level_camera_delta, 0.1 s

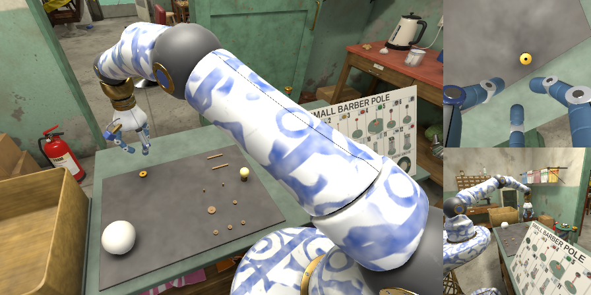R -259 455 518, 2 100 -1, -71 2 70, 34, tips 0 -25 146, 22 13 146, -22 12 147. Base. Camera 589, -1 66 75, 100 1 0

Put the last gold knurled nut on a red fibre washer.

R484547494500460501500t500500500i500500500m500500500 B500500500
